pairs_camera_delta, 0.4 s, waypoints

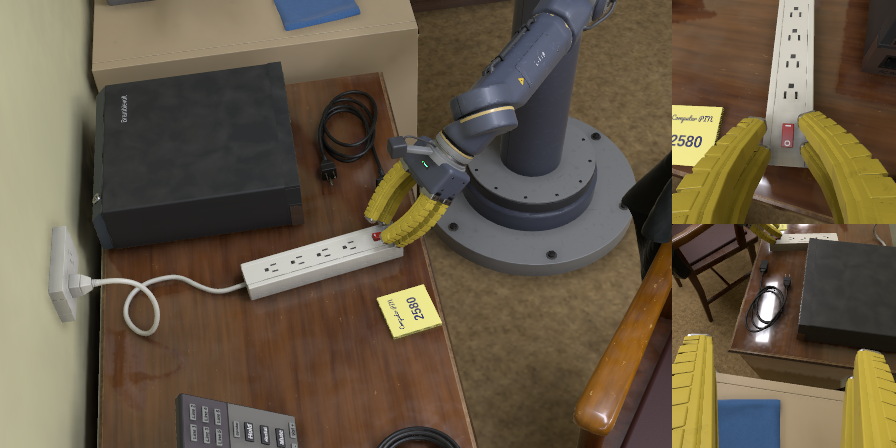R -109 -506 1687, 24 97 3, -97 24 -3, 110. L 74 9 1535, -60 72 35, -44 -66 60, 28. Camera 1225, -6 -65 -76

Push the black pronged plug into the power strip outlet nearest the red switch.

R: position x=+0 y=+0 z=+0 | L: position x=+4 y=-12 z=+2 rotation rx=-0.3 ry=+1.3 rz=+0.0 grip=+5
